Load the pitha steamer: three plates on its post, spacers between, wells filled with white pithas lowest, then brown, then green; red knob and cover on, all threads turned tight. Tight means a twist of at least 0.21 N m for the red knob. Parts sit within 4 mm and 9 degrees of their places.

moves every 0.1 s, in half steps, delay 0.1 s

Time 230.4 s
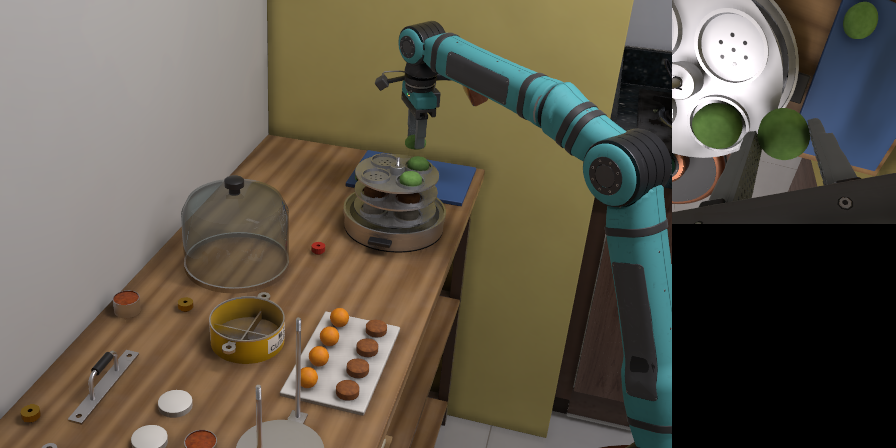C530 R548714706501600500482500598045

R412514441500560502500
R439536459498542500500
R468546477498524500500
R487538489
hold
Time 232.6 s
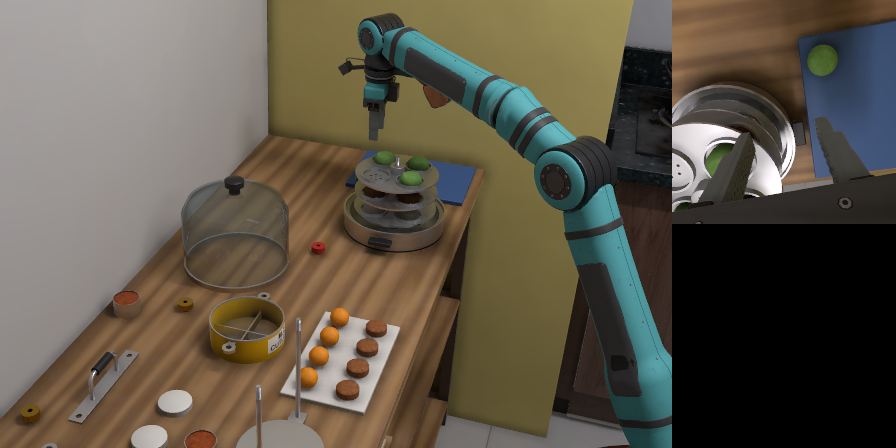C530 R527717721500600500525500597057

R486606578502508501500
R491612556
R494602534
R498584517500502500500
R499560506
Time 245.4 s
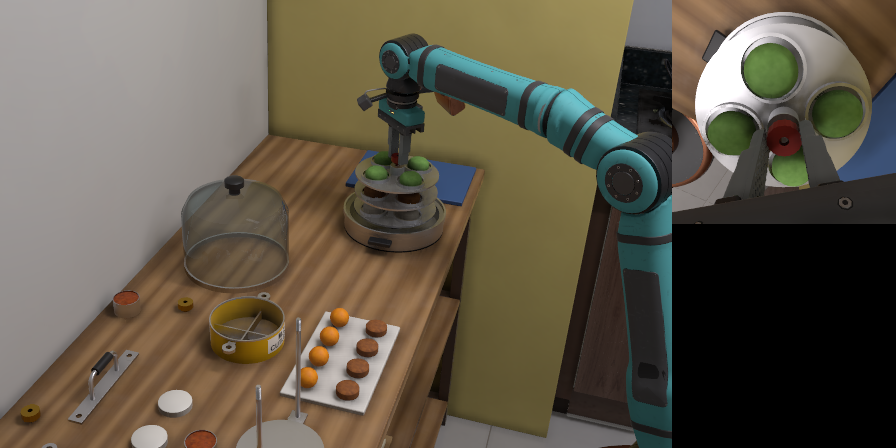C530 R539715684500600500457500590029

R501496498500624502500
R501496498500624502500
R501496498500618500500
R501496498500584500500
R501496498500546500500
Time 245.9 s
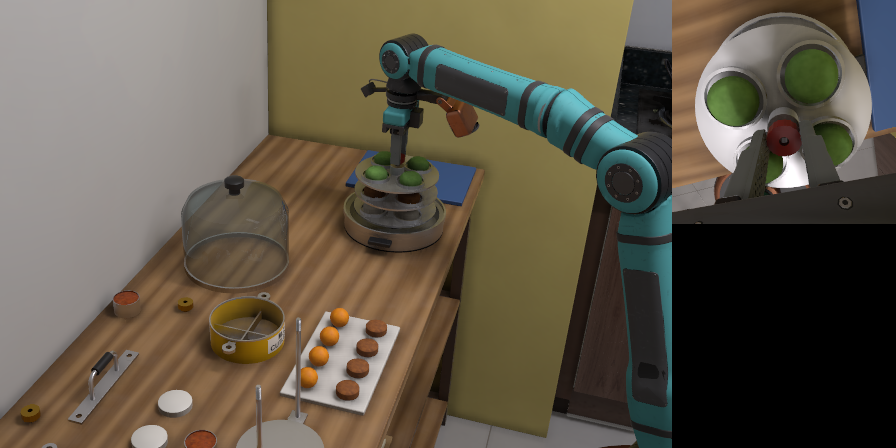C530 R539715684500600500542500591029

hold
hold
hold
hold
R501498498500496500511
R501498498500486500500
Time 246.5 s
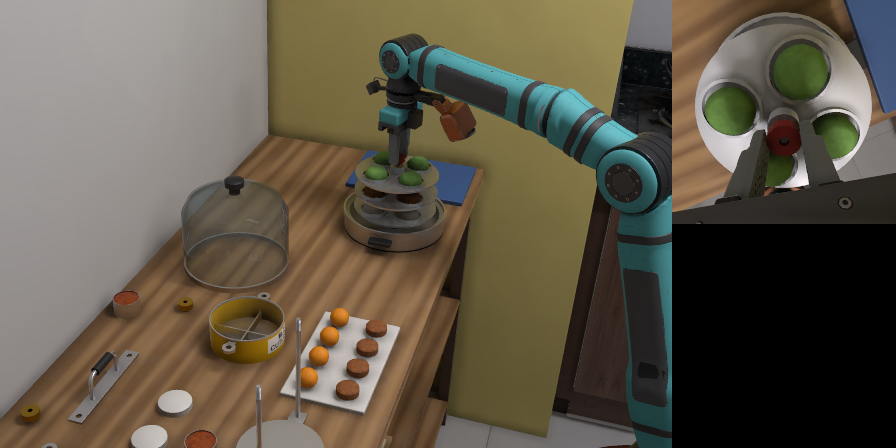C530 R539715684500600500553500585029

R501498498500448500500
R501498498500406500500
R502496500500372500500
R501496498500360500500
R501496498500358500500
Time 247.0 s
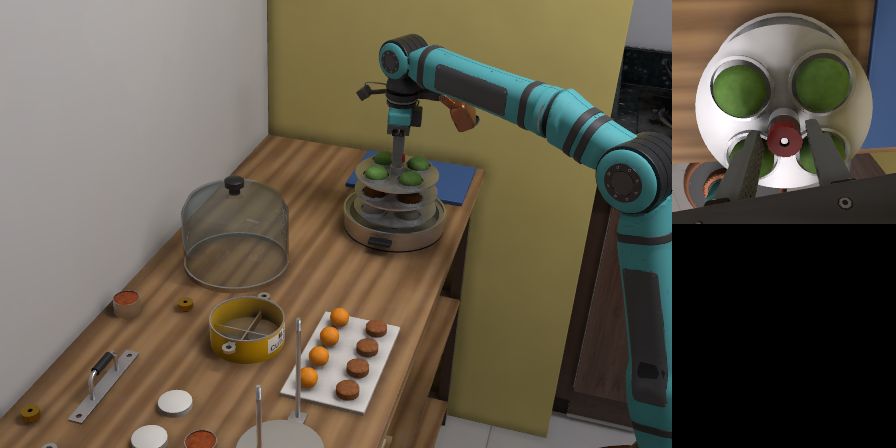C530 R539715684500600500503500600040

R503498497500358500500
R503498497502356500500
R503498497502356501500
R501496498500356502500
R501496498500358500500
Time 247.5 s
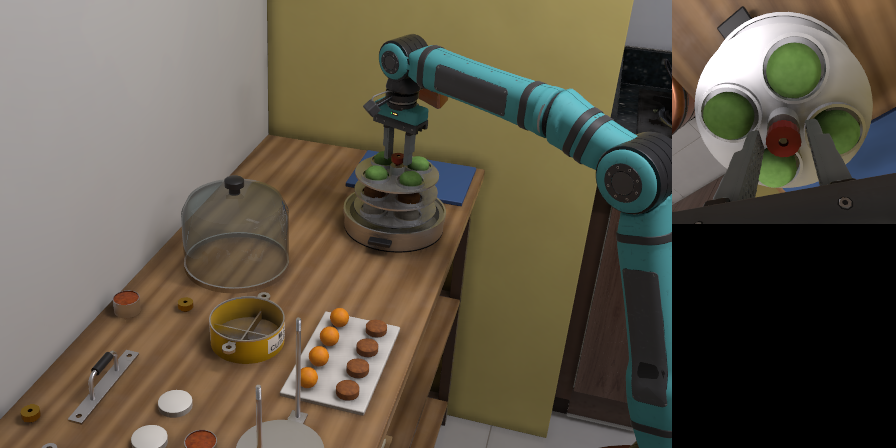C530 R539715684500600500415500553040

R502496500500358500500
R501498498500358500500
R503496497500358502500
R501496498500358502500
R501496498500358502500
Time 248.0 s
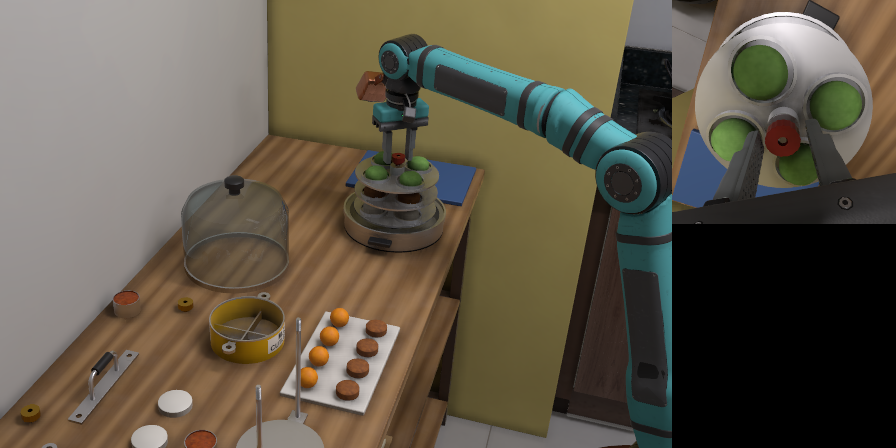C530 R539715684500600500411500455040

R502496500500356500500
R502498500500356500500
R502498500500356500500
R501498498500358500500
R503496497500358500500
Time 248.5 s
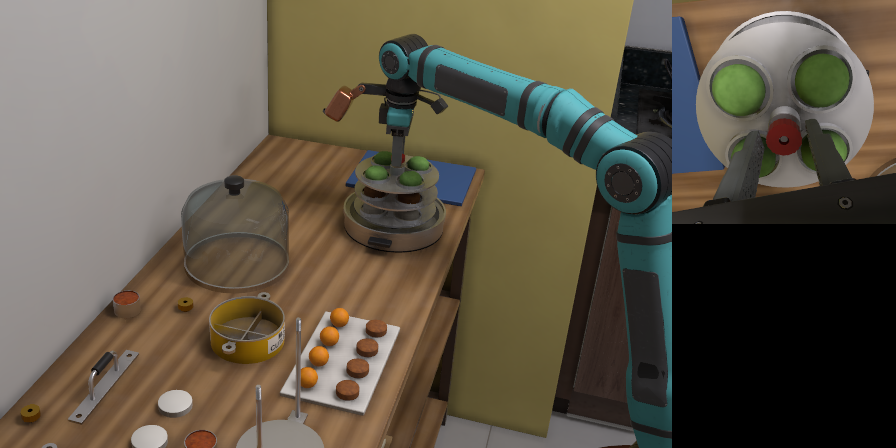C530 R539715684500600500494500400040

R503496497500358500500
R503496497500358500500
R501498498500358498500
R501498498500356498500
R501498498500356498500
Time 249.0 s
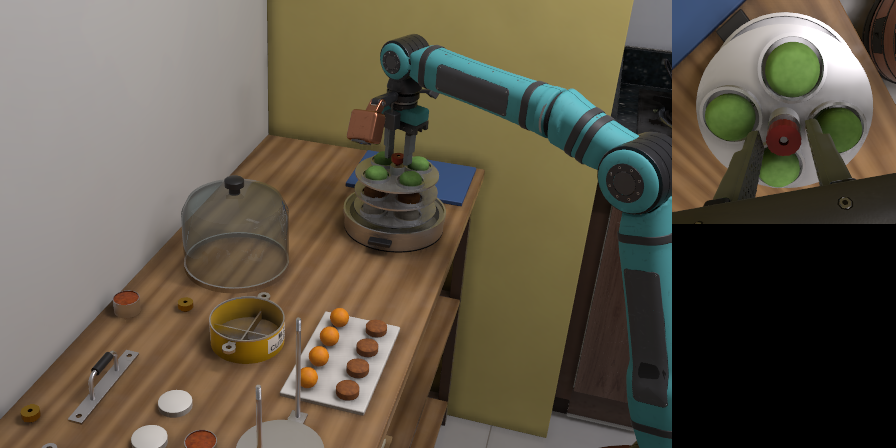C530 R539715684500600501582500443040

R502496500500356498500
R501496498500358498500
R501496498500366498500
R501498498500404500500
R501496498500448500500
